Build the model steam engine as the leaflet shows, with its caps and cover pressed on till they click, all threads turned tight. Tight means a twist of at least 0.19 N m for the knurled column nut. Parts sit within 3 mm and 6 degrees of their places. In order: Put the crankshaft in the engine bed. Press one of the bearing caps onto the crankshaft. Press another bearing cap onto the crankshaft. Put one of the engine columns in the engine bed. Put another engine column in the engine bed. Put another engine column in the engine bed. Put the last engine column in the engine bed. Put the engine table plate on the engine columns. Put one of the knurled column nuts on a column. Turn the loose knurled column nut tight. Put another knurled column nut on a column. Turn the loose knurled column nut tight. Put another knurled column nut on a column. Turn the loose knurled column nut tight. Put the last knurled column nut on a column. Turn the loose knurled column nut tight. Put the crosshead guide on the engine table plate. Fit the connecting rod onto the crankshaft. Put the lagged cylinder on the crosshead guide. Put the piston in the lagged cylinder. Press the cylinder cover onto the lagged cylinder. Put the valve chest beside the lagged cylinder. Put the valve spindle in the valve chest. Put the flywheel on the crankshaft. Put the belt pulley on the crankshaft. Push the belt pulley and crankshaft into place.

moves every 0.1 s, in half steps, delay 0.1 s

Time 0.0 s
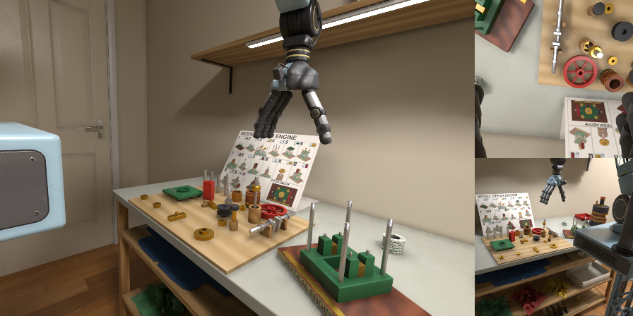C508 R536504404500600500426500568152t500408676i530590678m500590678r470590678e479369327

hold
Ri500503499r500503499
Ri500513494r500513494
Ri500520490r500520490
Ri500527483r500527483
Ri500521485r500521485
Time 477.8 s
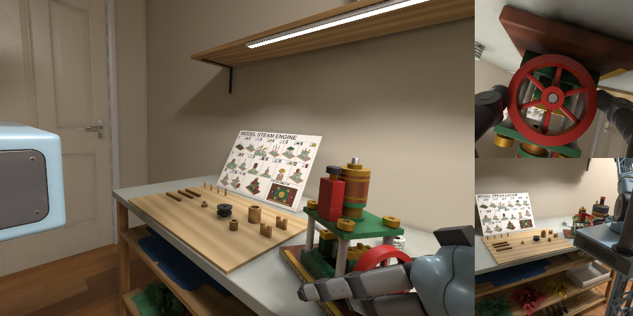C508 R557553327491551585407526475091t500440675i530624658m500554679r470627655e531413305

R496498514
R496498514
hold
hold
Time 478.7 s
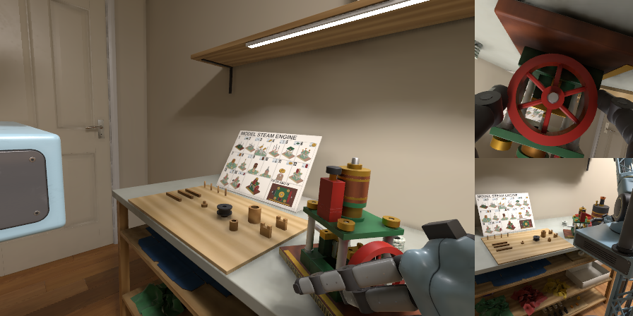C508 R556553329491552585407526475091t500440675i530624658m500554679r470627655e530412306

R501498496
R500498494
hold
R501498497
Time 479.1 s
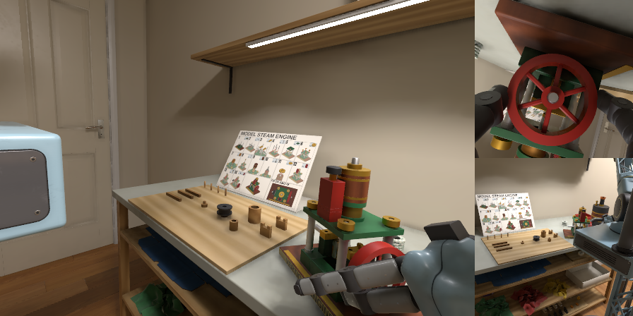C508 R557553328491551585407526475091t500440675i530624658m500554680r470627655e530412306

R500498500
R499498503
hold
hold
hold
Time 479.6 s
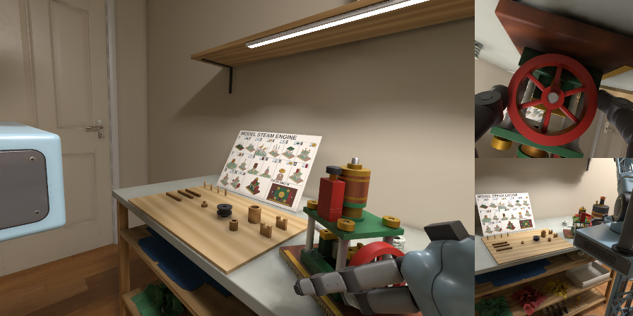C508 R557553329491551585407526475091t500440675i530624658m500554680r470627655e530412306

R501500502t500507500i500501499m500488500
Rt500499500i500501500m500499500
Rm500501500
Rt500499500i500501499
Rt500499500i500499501
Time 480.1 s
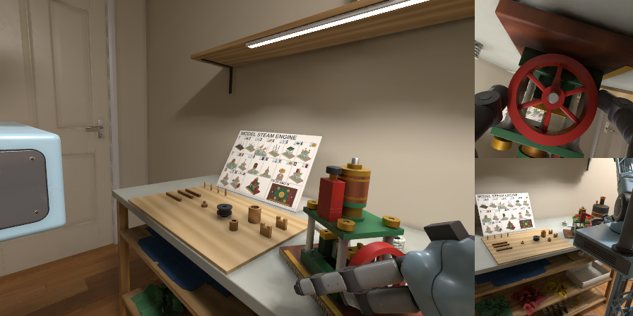C508 R557553329491551585407526475094t500439675i530623658m500556680r470627655e530412306

Rt500499500i500498502m500501500
Rt500495500i500500501m500504500
Rt500493500i500501499m500509499r500499501
Ri500502498
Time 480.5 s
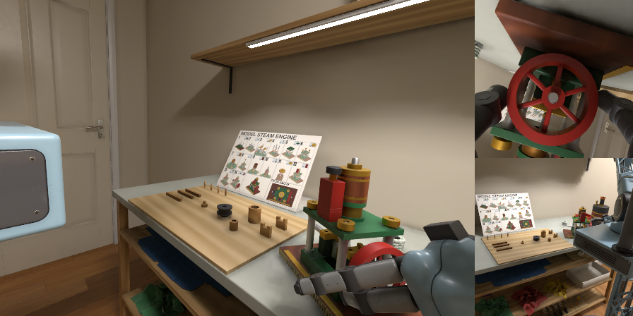C508 R557553329491551585407526475097t500437675i530623659m500558680r470627655e530412306

Rt500497500i500501499m500505499
Ri500503497r500499501
hold
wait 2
R503494480t500503501i500503497
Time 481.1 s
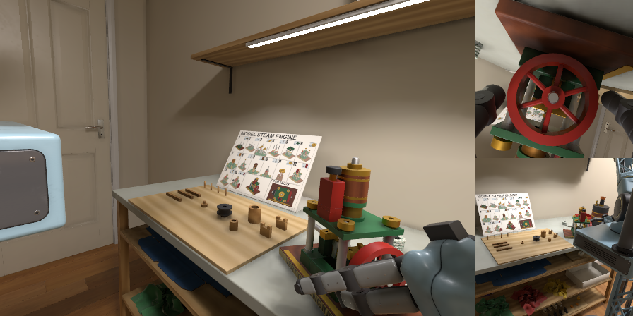C508 R557553329491551585407526475110t500433675i530622659m500566679r470625656e530412306

R505488460t500507501m500496500
R506484451497498499500t500510500i500503497m500493499e497494486
R505482456495494498500t500510500m500490500e494490496
R501470461489480493500m500489500
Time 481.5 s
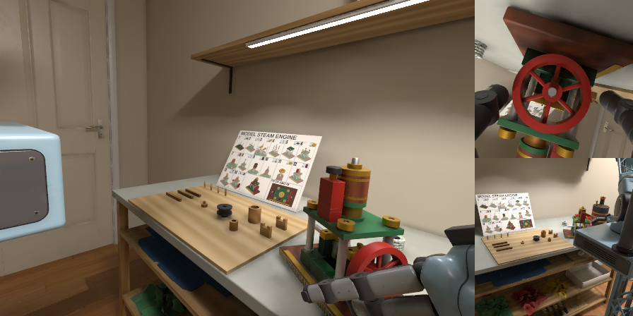C508 R558551322491552585407526474101t500438676i530621660m500562678r470625657e530412303

R494456460481464488500t500505500m500489500
R487438462472450480500t500505500m500488500
R477426470470440475500t500506500m500488500
R469414484471434472500t500507500m500495500
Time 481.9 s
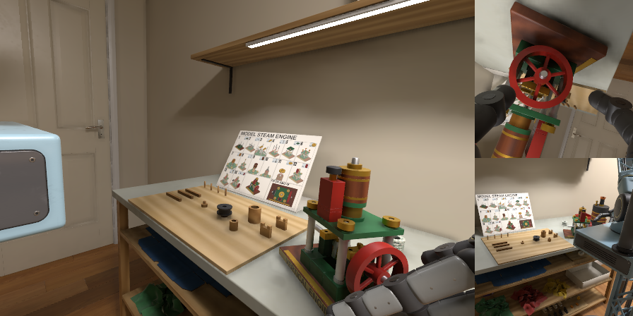C508 R556543313478564574418529450081t500445676i530621660m500549678r470625657e524403308

R461410499473432471500t500509500m500495500
R455412518477434472500t500501500m500499500
R449414531482436474500t500509499i500502498m500483497r500497503
R447420542488438477500t500502500i500504496m500498500r500499500
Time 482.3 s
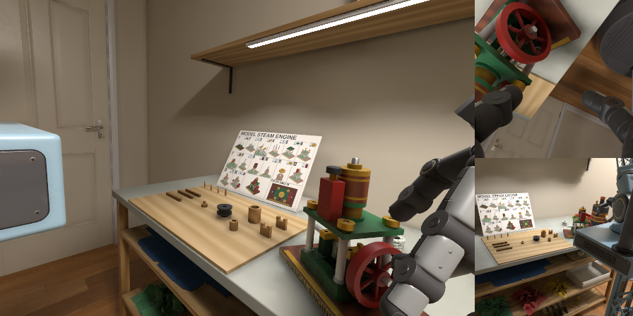C508 R548525312465582546457529414066t500452676i530621660m500542678r470625657e504383319

R445424554492438477500t500505500i500504496
R442428565494436477500i500503497r500501499
R438432577496432476500i500503497r500503497
R439442590500430477500i500503497r500503497
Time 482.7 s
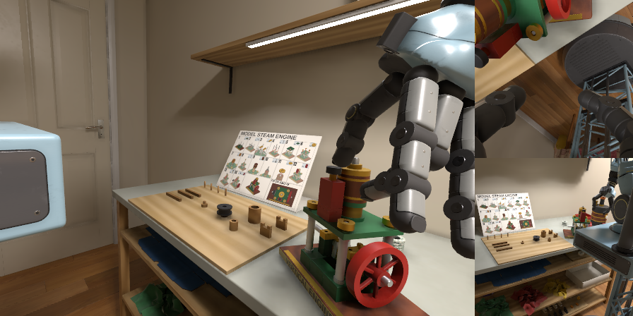C508 R537509322465591523505527404059t500457676i530620661m500539678r470620661e478367323

R441454597503430478500t500501500i500503497r500505496
R445468602505432479500i500503497
R449480607508432480500i500507494r500505496
R452494610511432483500
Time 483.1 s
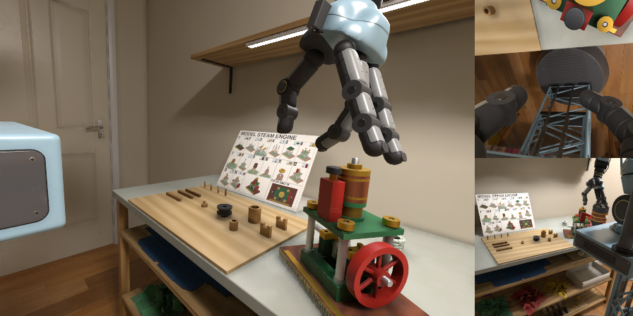C508 R525499342474596508556522420058t500458676i530617663m500539678r470622659e455357319

R459506610514432485500i500508493
R461516611516432486500i500503497
R463524611519432487500
R465534610522434490500
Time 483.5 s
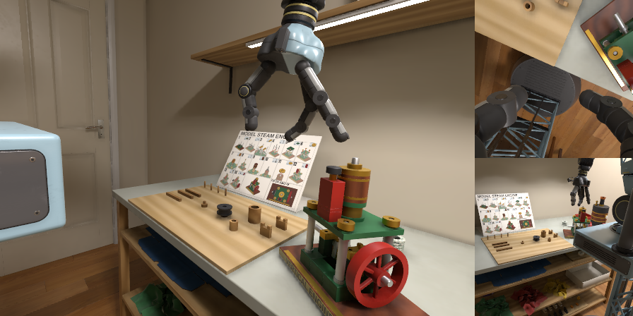C508 R515499365483598505590518461058t500458676i530625657m500539678r470625657e449356321

R468542607523434492500
R470550602525434493500
R473558597527436497500
R476566589528438501500
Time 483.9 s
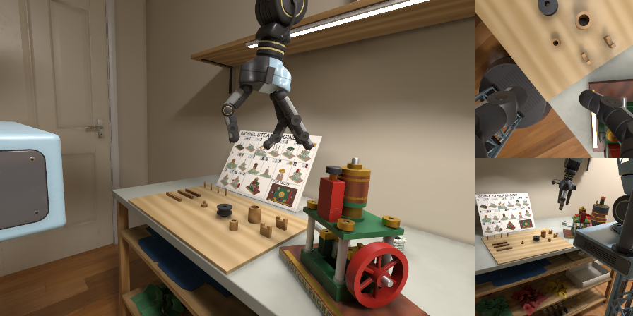C508 R508508389485598512598513513058t500458676i530625657m500539678r470625657e453359329

R479570579529442504500
R482574570530444506500
R485578560531448510500
R487582553528450513500e608568536
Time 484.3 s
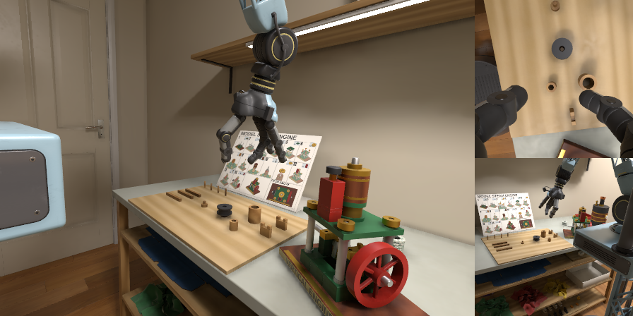C508 R503522407475594522582508557058t500458676i530625657m500539678r470625657e468367339

R488580545527454516500e601576539
R487578536525458517500e599582535
R492570526519468517500
R497558516513480512500
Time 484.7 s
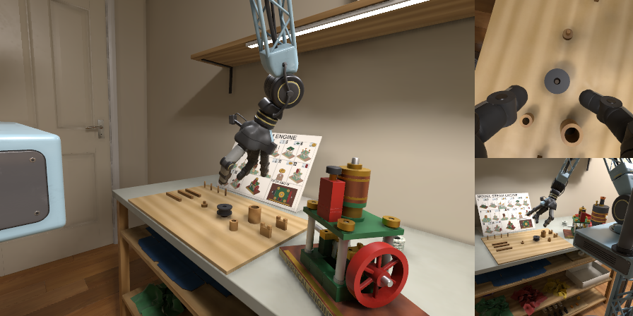C508 R498539417457586526555502583058t500458676i530625657m500539678r470625657e489383347

R494550508507490508500
R493544505
R494532502
hold
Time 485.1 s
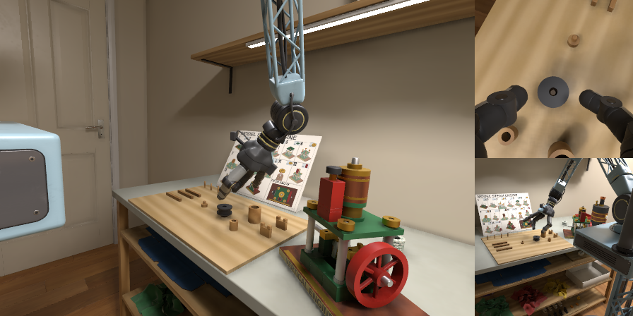C508 R497550420449582526546500589058t500458676i530625657m500539678r470625657e500394351

hold
hold
R498516501
R495532504
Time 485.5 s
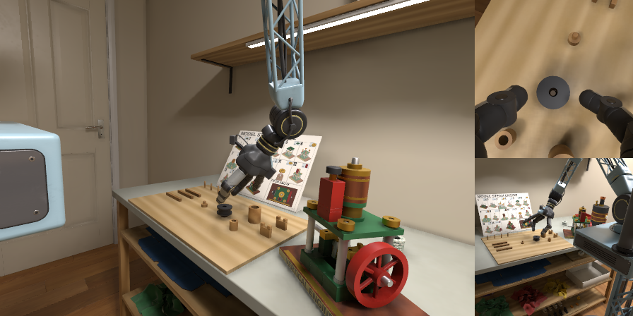C508 R497552420449582526546500589058t500458676i530625657m500539678r470625657e501395351

R491544505
R489546506
R491538505
R495528504
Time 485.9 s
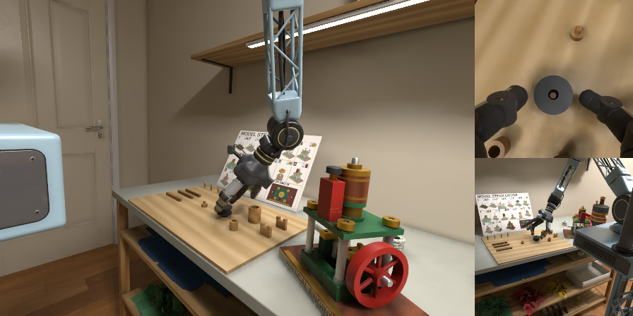C508 R495560421449582526546501589058t500458676i530625657m500539678r470625657e505401354

R496514501
hold
hold
hold
